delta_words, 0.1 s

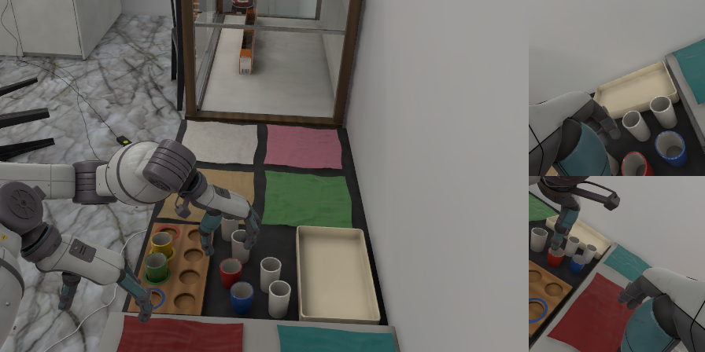R -250 739 611, 0 100 0, 100 0 -3, 119, tips 21 -14 152, 30 130 154, 6 130 155. L -41 800 845, 0 100 0, -94 0 -35, 67, tips 21 -14 153, 30 -101 154, 6 -102 154. Base. Camera 927, 3 58 81, 100 -5 0

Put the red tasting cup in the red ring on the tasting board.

R right 0 L right 10 down 15 near 4 tipaway 0 open 1t500500500i500500500m500500500 B500500500
